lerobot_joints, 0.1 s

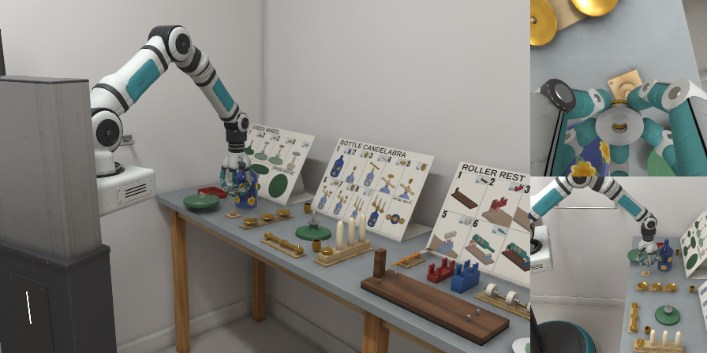R joints 4 47 88 0 44 -84, 658 -37 99, 0 0 -100, 16 99 0, 33, tips 0 -24 146, 25 -8 145, 15 20 146, -14 20 146, -23 -8 145. Torso joints 694. Camera -773 -975 601, 84 48 -25, 50 -87 1
{"j1.pos": 3.6, "j2.pos": 47.1, "j3.pos": 88.3, "j4.pos": 0.0, "j5.pos": 44.3, "j6.pos": -84.2, "grip.pos": 21, "thumb_x.pos": 0.0, "thumb_y.pos": -24.4, "thumb_z.pos": 146.3, "index_x.pos": 24.6, "index_y.pos": -8.0, "index_z.pos": 145.3, "middle_x.pos": 14.7, "middle_y.pos": 20.4, "middle_z.pos": 145.9, "ring_x.pos": -13.8, "ring_y.pos": 20.4, "ring_z.pos": 145.9, "little_x.pos": -23.1, "little_y.pos": -7.6, "little_z.pos": 145.5, "t1.pos": 693.6}

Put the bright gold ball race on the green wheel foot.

{"j1.pos": 7.8, "j2.pos": 46.1, "j3.pos": 87.8, "j4.pos": 0.0, "j5.pos": 46.0, "j6.pos": -88.3, "grip.pos": 12, "thumb_x.pos": 0.0, "thumb_y.pos": -11.6, "thumb_z.pos": 140.2, "index_x.pos": 9.7, "index_y.pos": -2.7, "index_z.pos": 137.9, "middle_x.pos": 4.5, "middle_y.pos": 6.1, "middle_z.pos": 137.5, "ring_x.pos": -3.9, "ring_y.pos": 5.8, "ring_z.pos": 137.0, "little_x.pos": -7.5, "little_y.pos": -2.1, "little_z.pos": 137.4, "t1.pos": 693.5}
